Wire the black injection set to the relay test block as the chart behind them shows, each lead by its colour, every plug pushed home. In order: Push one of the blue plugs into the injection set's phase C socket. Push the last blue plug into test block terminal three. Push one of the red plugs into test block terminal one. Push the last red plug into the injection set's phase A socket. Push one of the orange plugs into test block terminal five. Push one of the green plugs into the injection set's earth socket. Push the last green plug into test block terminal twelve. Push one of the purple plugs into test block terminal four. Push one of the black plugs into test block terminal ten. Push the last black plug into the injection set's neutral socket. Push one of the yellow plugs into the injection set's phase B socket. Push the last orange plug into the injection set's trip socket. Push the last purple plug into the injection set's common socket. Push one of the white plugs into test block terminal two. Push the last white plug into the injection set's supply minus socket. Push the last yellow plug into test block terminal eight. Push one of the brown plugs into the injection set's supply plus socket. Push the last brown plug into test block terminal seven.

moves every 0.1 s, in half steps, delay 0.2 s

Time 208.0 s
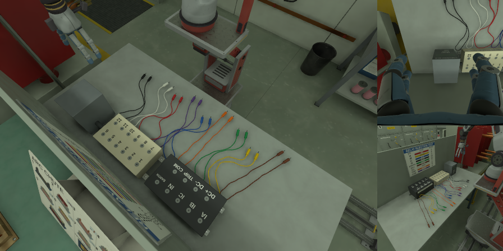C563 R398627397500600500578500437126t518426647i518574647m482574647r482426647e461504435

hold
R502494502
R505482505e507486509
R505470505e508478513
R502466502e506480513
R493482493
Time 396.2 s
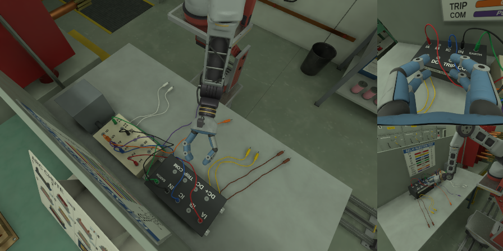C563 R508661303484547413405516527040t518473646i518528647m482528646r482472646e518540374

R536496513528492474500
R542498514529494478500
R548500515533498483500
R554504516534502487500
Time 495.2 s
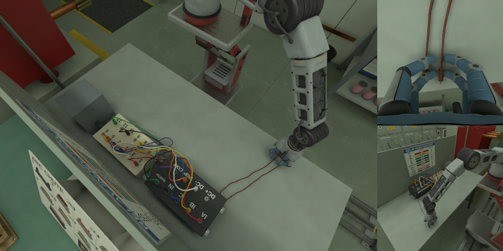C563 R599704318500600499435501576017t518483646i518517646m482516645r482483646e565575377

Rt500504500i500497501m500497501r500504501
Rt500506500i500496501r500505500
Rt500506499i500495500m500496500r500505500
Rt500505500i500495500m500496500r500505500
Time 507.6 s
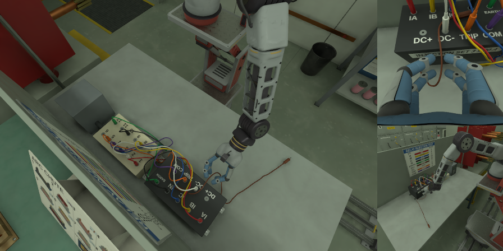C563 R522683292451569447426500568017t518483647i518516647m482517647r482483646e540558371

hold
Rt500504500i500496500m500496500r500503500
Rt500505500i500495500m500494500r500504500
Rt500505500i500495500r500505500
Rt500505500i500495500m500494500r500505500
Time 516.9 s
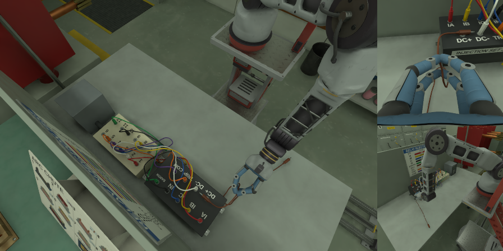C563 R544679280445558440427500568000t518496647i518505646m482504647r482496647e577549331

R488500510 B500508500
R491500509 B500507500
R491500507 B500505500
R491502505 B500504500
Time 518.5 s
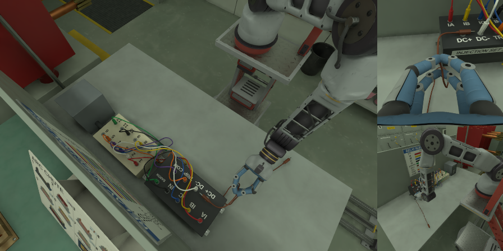C563 R544679279445558440427500568000t518495647i518505646m482504647r482495647e578549327

R505500505t500484501i500521502r500482502
R507492507t500495500i500508501
R510484512
R510476512502498500500
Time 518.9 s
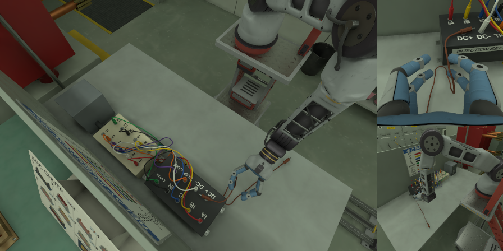C563 R545680280445558440427500568040t519472646i518527646m482526647r482474647e579549327

R509472509506494501500
R505468507516484500500
R503466505524478500500
R500466502528474500500
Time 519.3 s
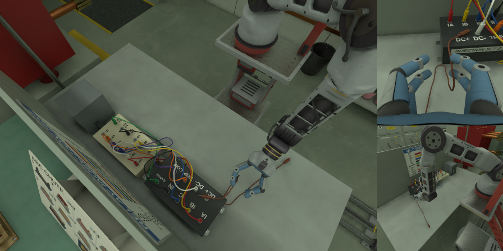C563 R547675282445559440425499566040t519472646i518528647m482527647r482473646e580544329

R498470500531474498500
R494472499529472496500
R492474497527472496500
R490476497527472494500
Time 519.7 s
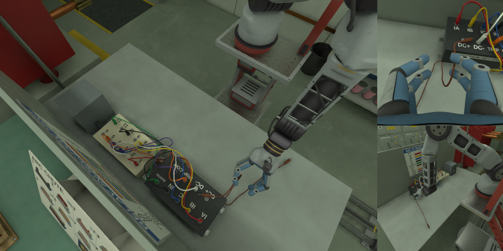C563 R547668283457571445414486549040t519472646i518528647m482527647r482473646e572529337

R491476495525472492500
R487476494524470489500
R485480492522468487500
R483482489520468485500
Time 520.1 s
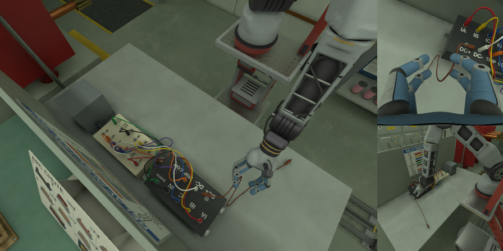C563 R546664282472583451405483527040t519472646i518528647m482527647r482473646e564521343

R485482490518470486500
R485484492515472492500
R487486490513474496500
R487488492512478500500
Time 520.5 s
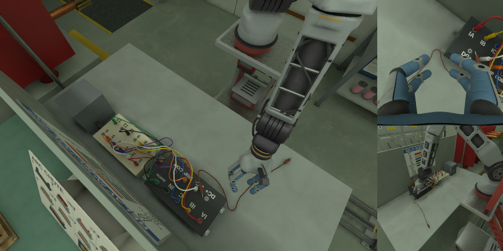C563 R544661281488590458401489506040t519472646i518528647m482527647r482473646e557518346

R489490492511480506500
R491494493513482510500
R491494493514484514500
R489494492515480520500
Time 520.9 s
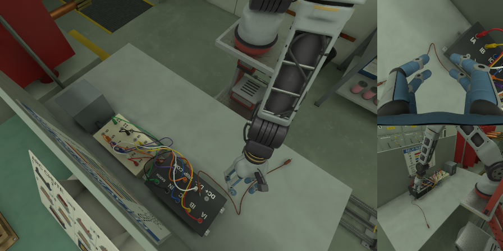C563 R541658279495594466402489486040t519472646i518528647m482527647r482473646e553517347

R487494492515476524500
R488494488517476525500
R486494488519476525500
R482494487520472517500
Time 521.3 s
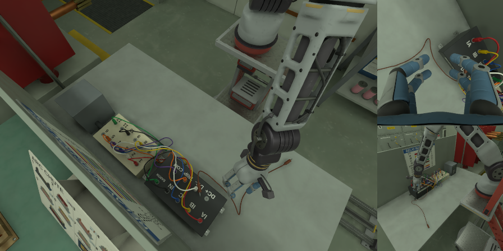C563 R538657278485595474407478470040t519472646i518528647m482527647r482473646e556518346

R478496487519470505500
R472498486521470495500
R470498483520470489500
R468502481518468485500
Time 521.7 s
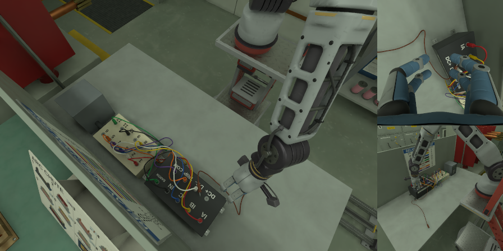C563 R534656276481597484418475449040t519472646i518528647m482527647r482473646e554521343

R464506481518468485500
R457516477516470484500
R453524477514472484500
R456532481508482487500
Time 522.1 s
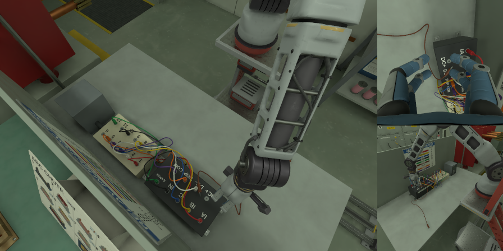C563 R528657272493600495430492429040t519472646i518528647m482527647r482473646e546529340

R468534487503496494500
R479530493
R488526496
R494516497
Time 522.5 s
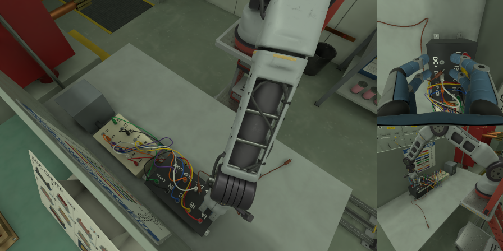C563 R520663269501600500436501423040t519472646i518528647m482527647r482473646e540538336

R498510500
R498504500
hold
hold
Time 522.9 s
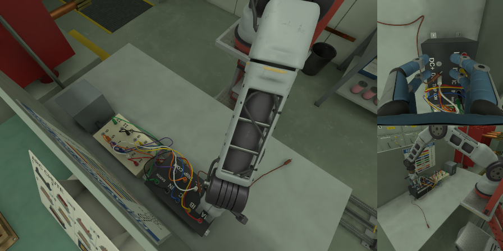C563 R519666268500600500436500423040t519472646i518528647m482527647r482473646e539539335

hold
R511496510t500503500i500497500m500497500r500503500
R523494520500496500500t500505500i500495500m500495500r500505500
R534492527500482500500i500495500m500495500
R536494532500470500500t500504500i500496500m500496500r500504500
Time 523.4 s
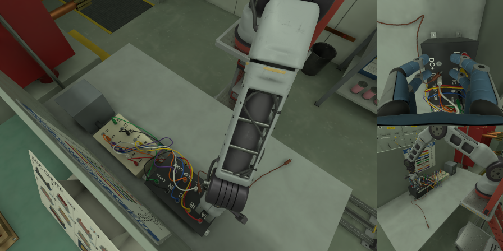C563 R520666269500600500436500423037t519473646i518526647m482526647r482474646e540537336

R534492533500464500500t500508497i500487496m500488496r500512496
R526494530500462500500t500501500i500499500m500499500r500501500
R520496527502460500500t500503500i500495499m500495499r500505499
R516498527502460500500t500498502i500505502m500504502r500496502
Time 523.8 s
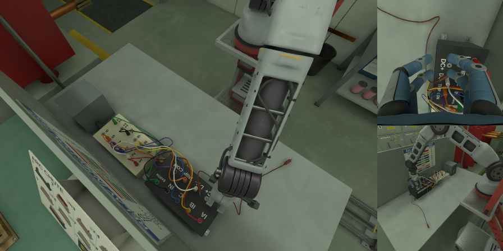C563 R526665275500600500451500413025t519479646i518520646m482520646r482480646e543533338

R512498526500460500500m500503501
R509498524500460500500
R507498521500460500500t500499500
R505500521500462500500
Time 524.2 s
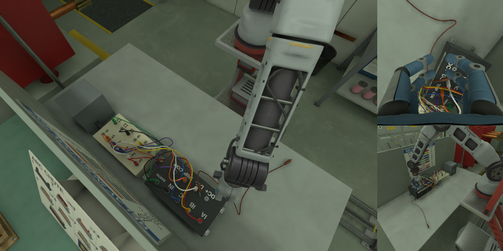C563 R530664281500600500481500402025t519480647i518520647m482520646r482480646e545528340

R503500523500462500500r500499500
R501500522500460500500
R499500520500460500500
R497502518500462500500
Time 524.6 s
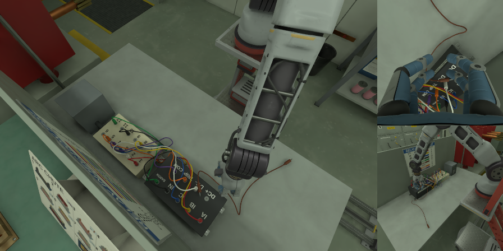C563 R531664285500600500506500400026t519479647i518521647m482521646r482479646e545526342

R497502520502462500500
R495502519500460500500
R493502517500460500500
R493502517500460502500
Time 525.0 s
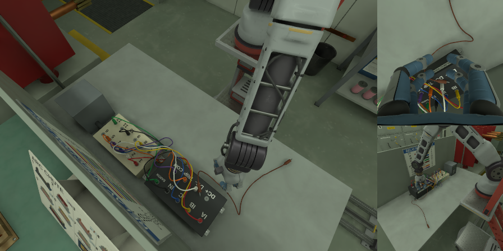C563 R530664290500600500538500407026t519479647i518521647m482521646r482479646e545524343

R492502515500462502500
R492502515500462500500
R490502513500460500500
R488502512500460500500
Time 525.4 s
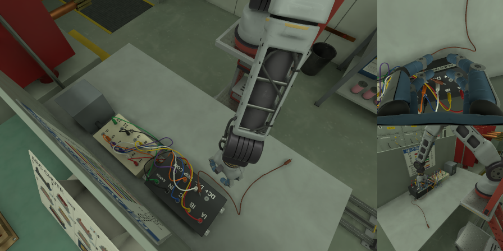C563 R529664293500600500562500422026t519479647i518521647m482521646r482479646e543523344

R486502510500462500500
R486504510502462500500
R484504510502460500500
R483504508500460500500
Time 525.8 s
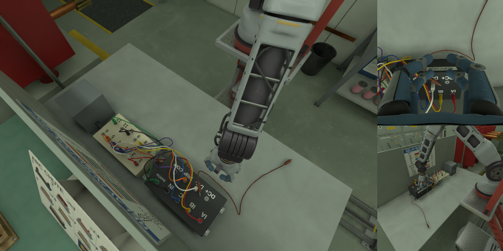C563 R526665296500600500582500442026t519479647i518521647m482521646r482479646e542523345

R481504505500460500500
R481504503500462502500
R478504499500462502500
R475504494500462500500
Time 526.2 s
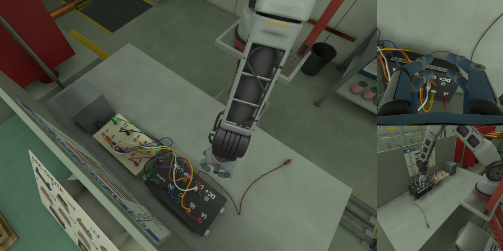C563 R522666297500600500595500468026t519479647i518521647m482521646r482479646e539523345

R466508485500470500500
R459510476500482500500
R462508468
R468506469
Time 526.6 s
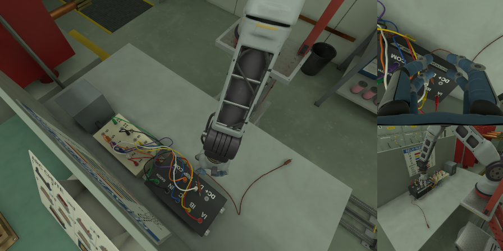C563 R516667295500600500600500492026t519479647i518521647m482521646r482479646e535527344

R477504474
R485502482
R494500489
R495500495
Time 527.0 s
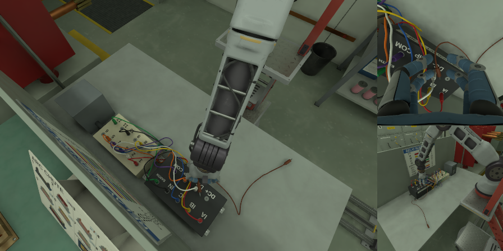C563 R510668289500600500600500493026t519479647i518521647m482521646r482479646e533531342

R498500498500502500500
hold
hold
hold
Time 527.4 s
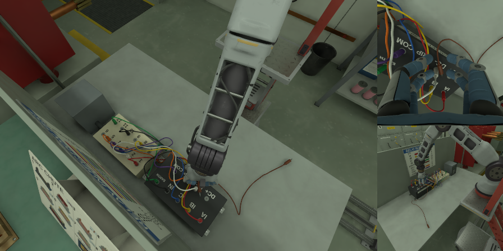C563 R510668288500600500600500493026t519479647i518521647m482521646r482479646e533531342

R500508500t500502500i500498500m500499500r500501500
R500514500t500503499i500495499m500496499r500504499
R500520500t500509497i500487496m500487496r500513496
R500522500t500501500i500499500m500499500r500501500
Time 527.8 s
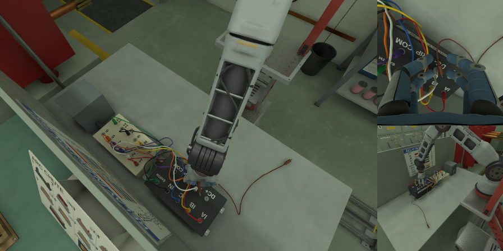C563 R510669288500600500600500492025t519480647i518520647m482520646r482479646e533532342

R498524498t500498501i500503501m500503501
R499524496i500506502
R499522496m500503501
R500520498
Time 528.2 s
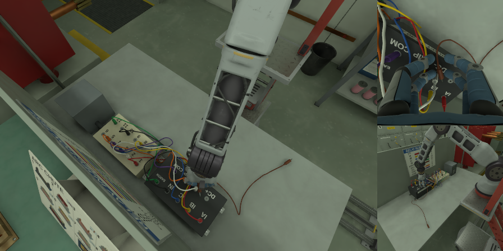C563 R510674288500600500600500492019t519482646i518517646m482517646r482482646e532535340

R500518500
R502518500
R502520502r500499501
hold
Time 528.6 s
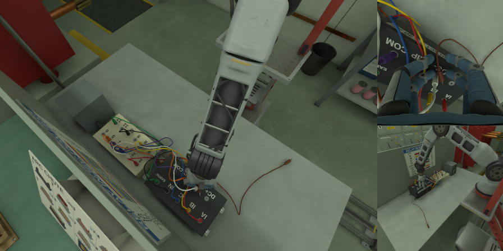C563 R509676287500600500600500492021t519481646i518519647m482519646r482482646e531537339

Rt500501500i500495499m500497500r500503500
Rt500505499i500489497m500491498r500509498
Rt500511496i500482493m500483494r500517494
R504518501t500522490i500470483m500469484r500532484
R508516501t500532482i500462471m500459471r500541470
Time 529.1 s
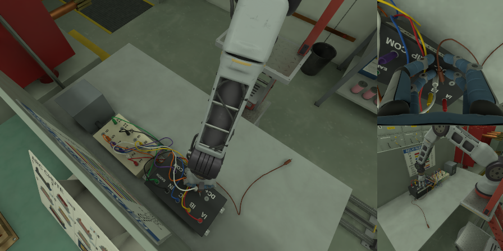C563 R509676287499600500600501492013t519483645i518512645m482515645r482485645e531537339

R508512501i500468475r500540472
Rt500526485i500468476
R508510501m500462474
R508510501
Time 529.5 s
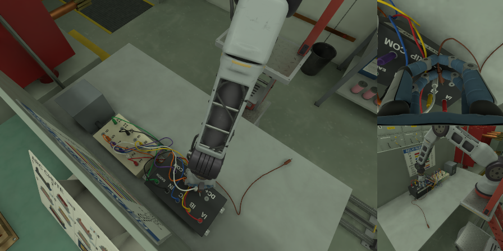C563 R510677287499600500600501492000t519491642i518503641m482510642r482488643e531537339

Rt500526484r500541472
Ri500468475m500462473
hold
hold
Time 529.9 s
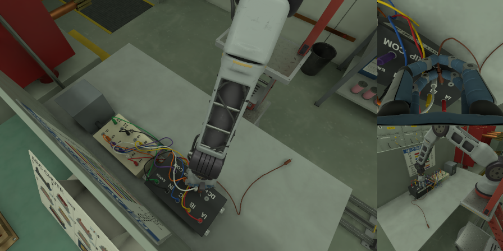C563 R510677287499600500600501492000t519491643i518503641m482510643r482488643e532537339

hold
hold
hold
hold
hold
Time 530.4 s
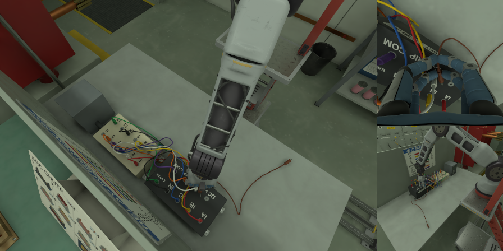C563 R510677287499600500600500492000t519491643i518503641m482510643r482488643e532537339

hold
hold
hold
hold
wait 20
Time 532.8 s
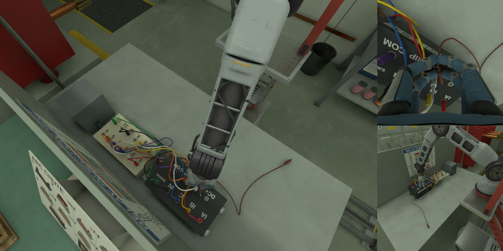C563 R510677287500600500600500492000t519490643i518502641m482510643r482488643e532537339

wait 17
R504504501
R506494501
R510478503t500527483
R513460506i500468475m500461472r500541471
R527450512500496500500
R544448519
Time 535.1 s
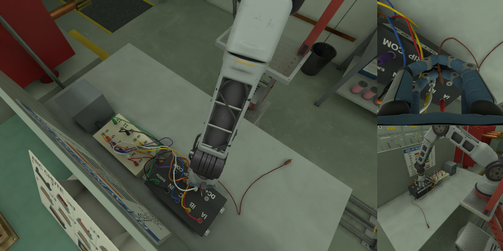C563 R512674288500600500600500492000t519490643i518502641m482510643r482489644e533534340

R551452522494506501500t500527483
R547460521488518502500
R540468520483528504500
R534474517484532502500
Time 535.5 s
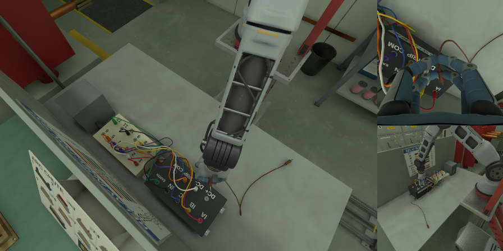C563 R520664292499600497600501490000t519491643i518502641m482510643r482489644e540522346

R526478514484534500500
R523482509482534499500
R519484509482534499500
R517486507480534497500
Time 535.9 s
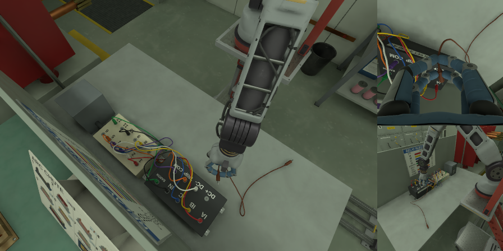C563 R526659294496599487596500470000t519491643i518502641m482510643r482489644e544516350

R513488506481534495500
R512488504481534495500
R510488503481534493500t500527483
R510490501481534493500
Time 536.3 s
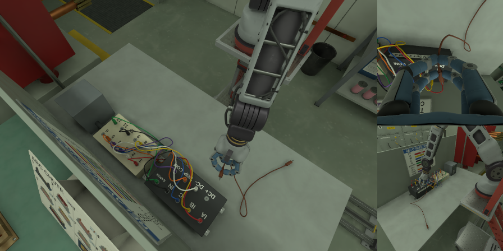C563 R530655296493596473584491446000t519491643i518502641m482510643r482489644e547511355

R508490501481532491500
R508492501479532491500m500460472
R506492499479532489500
R504492499479532489500m500460471r500541470
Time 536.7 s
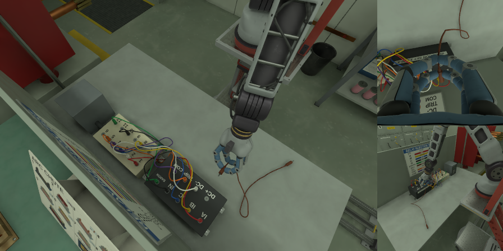C563 R531653296490592462568479429000t519491643i518502641m482510643r482489644e548509357

R500492498479530489500i500467475
R500494498480530487500t500527483
R501494496480530487500
R501496496480530485500t500528482i500467474
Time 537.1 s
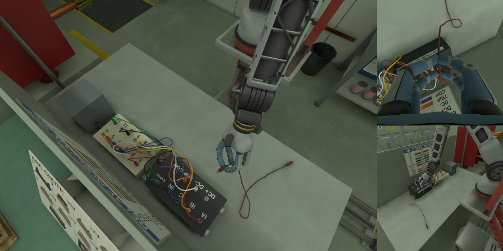C563 R532651295487587452548463420000t519491643i518502641m482510644r482489644e549508357

R499496494478530485500m500459471
R497496493478528485500
R499496496478528485500r500542470
R497496493478528483500m500459470
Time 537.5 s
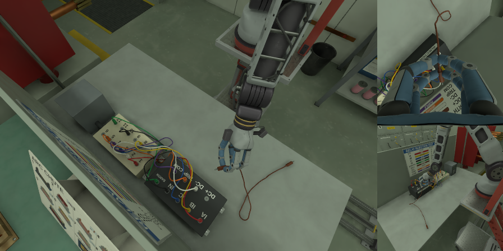C563 R532650294485580442525447419000t519492643i518502641m482510644r482489644e549509356

R497498493479526481500
R495498493477526480500r500542469
R495498491477526480500
R493498491477524480500
